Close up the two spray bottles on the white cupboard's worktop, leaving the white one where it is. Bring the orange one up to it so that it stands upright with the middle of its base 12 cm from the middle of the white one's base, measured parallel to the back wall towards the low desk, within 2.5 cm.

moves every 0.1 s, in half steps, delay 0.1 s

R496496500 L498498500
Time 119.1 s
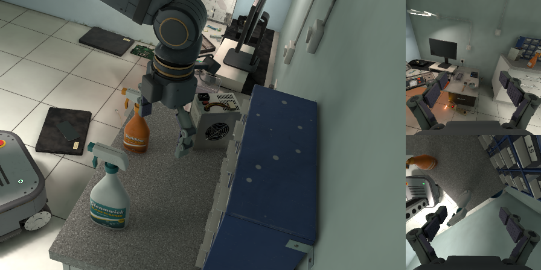C543 R505624379500600500562500422106e431545405 L374646620599507487488485402106e284592572

R496492500 L498494500
R496478502e500480500 L498480502e500482500
R496460502e500462500 L496462502e500464500
R496446502e500450500 L496448502e502448500
R496446500e500450502 L496448500e504448500
R496460500e500464502 L498462500e504462500
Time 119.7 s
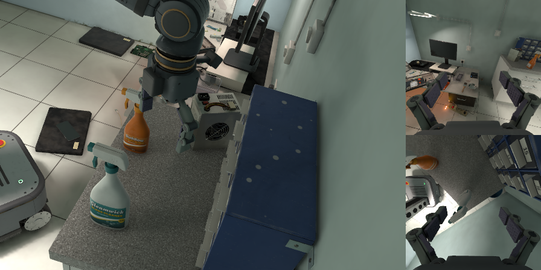C543 R505619379500600500562500422106e431541405 L374641620599507487488485402106e283588572

L498478500
hold
hold
hold
R496496502
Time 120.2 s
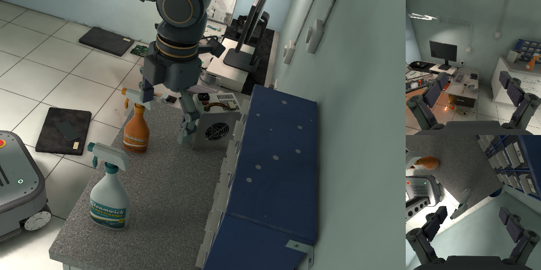C543 R505615379500600500562500422106e431537405 L374637620599507487488485402106e284583572

hold
R496496502500500500466
R501502510500504498500
R505514525501512494500
R512530548501522490500
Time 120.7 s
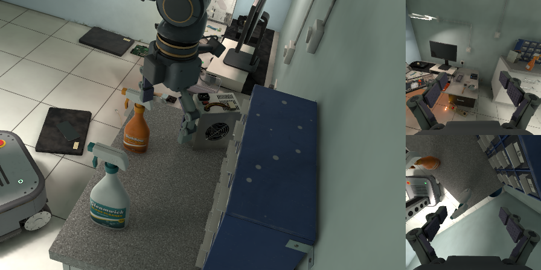C543 R505615379500600500562500422106e431536405 L374637620599507487488485402106e284583572

R519546573504534486500
R523556593504542482500
R523558608504546480500
R518558615505548478500
R512554620507548479500
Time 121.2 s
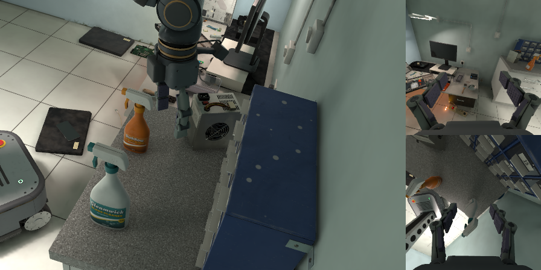C543 R510624394509600500541496409072e429537403 L374637620599507487488485402106e284583572

R501550623507550477500
R491546626507550477500
R477540624507550479500
R463538622507550479500
R448532613507548479500
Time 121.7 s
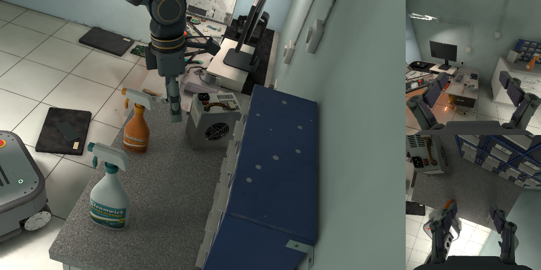C543 R510634415522598498513495401072e427539402 L374637620599507487488485402106e284583572

R435530603507548479500
R433522585506542483500
R440516563506534487500
R457508539503522490500
R475504521503512494500
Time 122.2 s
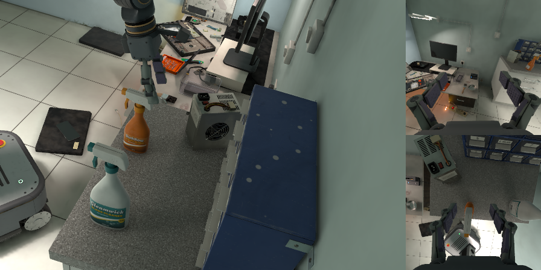C543 R499640434533594493483498402072e424540400 L374637620599507487488484402106e284583572

hold
hold
R498498500
hold
hold
hold
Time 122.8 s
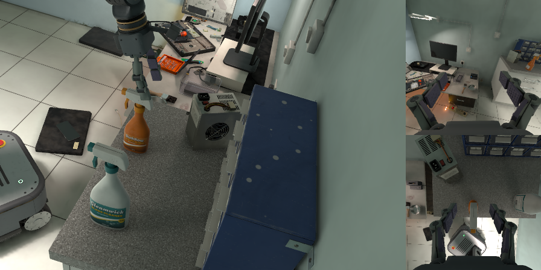C543 R496640436535593492478500403072e423541400 L374637620599507487488485402106e284583572

hold
R496496498
R494496497
hold
R496496500
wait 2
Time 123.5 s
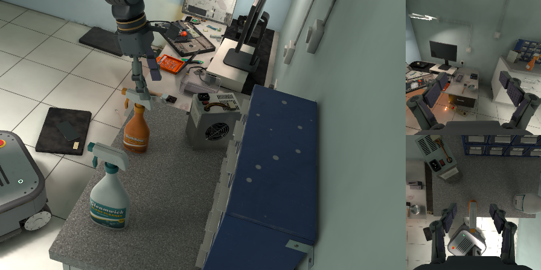C543 R496640436535593492478500403072e424539400 L374637620599507487488485402106e284583572

R488512501
R479528504
R473552505
R475566505
R477576505500502500500
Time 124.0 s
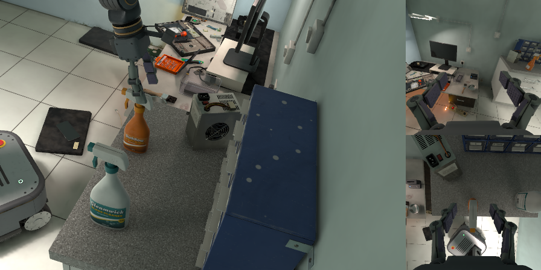C543 R493645437534594492478500403072e420545400 L374637620599507487488485402106e284583572

R481576506
R487562505
R492546503
R494526501
hold
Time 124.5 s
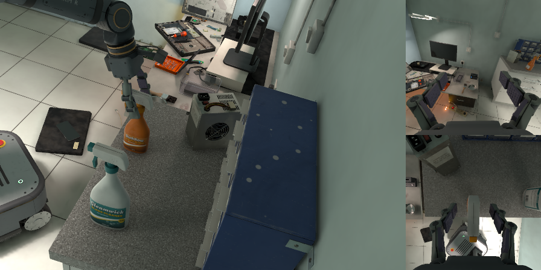C543 R491658437534594492477500403072e410565406 L374637620599507487488484402106e284583572

hold
hold
hold
R498498500500500500460
R498498500500500500460
R498498500500500500460
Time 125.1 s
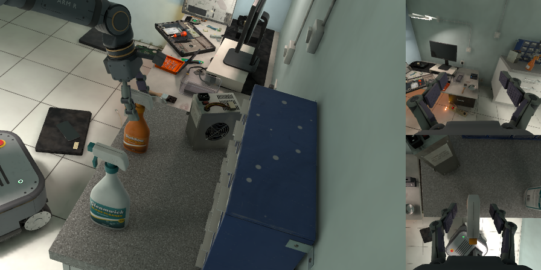C543 R491659437534594492477500403072e410566406 L374637620599507487488485402106e284583572

R498498500500500500460
R498498500500500498464
hold
hold
R498498500500500500500
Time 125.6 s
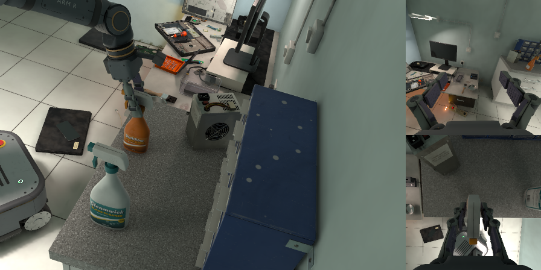C543 R491659437535593492477500403032e410566406 L374637620599507487488485402106e284583572

hold
hold
R498490498
R498474498
R499460494
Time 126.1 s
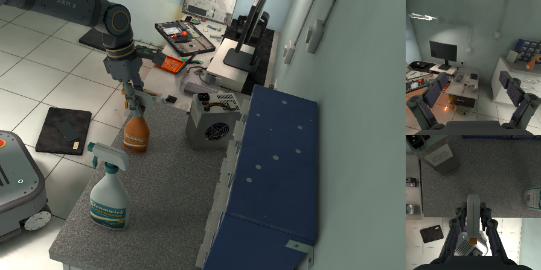C543 R491659437534593492477500403026e410566406 L374637620599507487488484402106e284583572

R497452488
R496458485
R495470489
hold
hold
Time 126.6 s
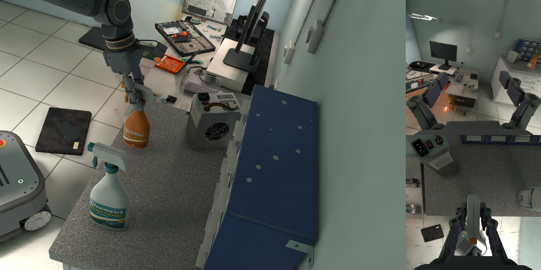C543 R491651436535593492477500403026e414555401 L374637620599507487488485402106e284583572

hold
hold
R497496471500504500500
R495498439500508500500
R492498400500514500500
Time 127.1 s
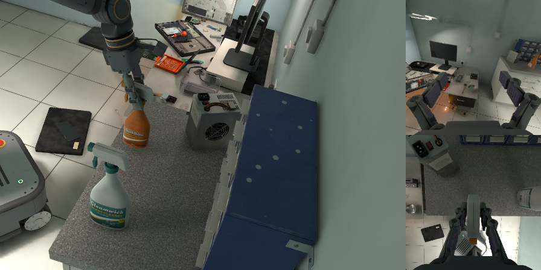C543 R490651434534594491476500403026e415554400 L374637620599507487488484402106e284583572

R491500376500518500500
R490506368500520500500
R491512376498520500500
R495522409498516500500
R497530443498512500500
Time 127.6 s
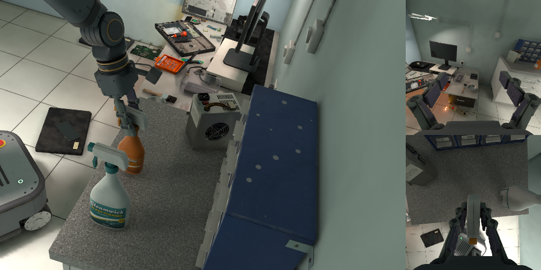C543 R489653412533594488465500406026e421538398 L374637620599507487488485402106e284583572

R495534475498508500500
R495530491
R496520502
hold
R498502502
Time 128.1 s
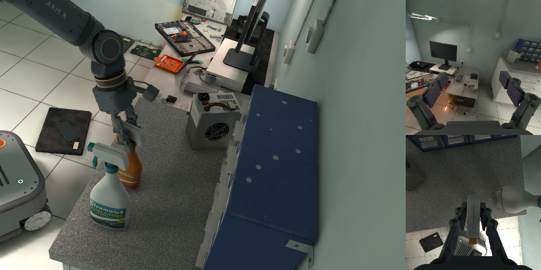C543 R489658407533593486461499408026e415549398 L374637620599507487488485402106e284583572

hold
R496500500502500500500
hold
hold
hold
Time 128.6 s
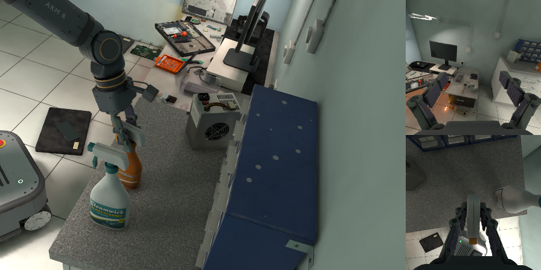C543 R489659407533593486461500408026e414549398 L374637620599507487488485402106e284583572

R496500502500500500540
R496500502500500500540
R494500501500500500540
R490500503500500500540
R475500509500500500540
R453504519500500500540
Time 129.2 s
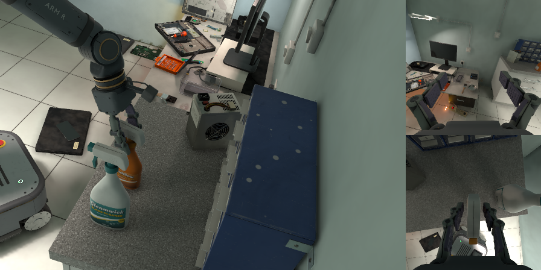C543 R489659407533593486461500408057e414549398 L374637620599507487488485402106e284583572

R419506533500500500540
R392508545500500500528
R375508553
R370508557
R385506551
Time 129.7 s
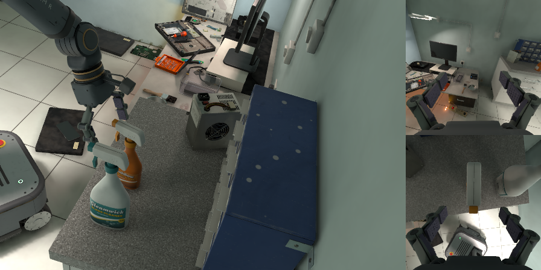C543 R475660413533593485461499408106e414543395 L374637620599507487488485402106e284583572

R409502539
R443500525
hold
R487500505
hold
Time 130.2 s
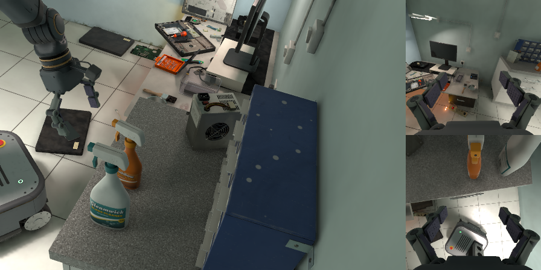C543 R459661420533593486461500408106e411541393 L373637620599507487488485402106e284583572

hold
hold
hold
hold
hold
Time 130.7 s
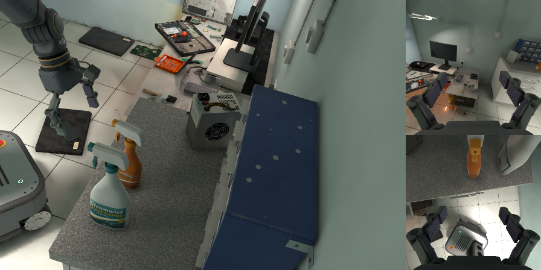C543 R458661420533593486461500408106e411541393 L374637620599507487488485402106e284583572

hold
hold
hold
hold
hold
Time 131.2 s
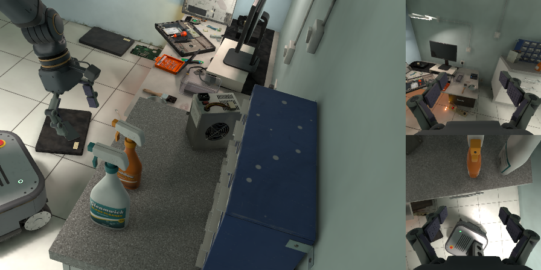C543 R458661420533593486461500408106e411541393 L374637620599507487488485402106e284583572

done
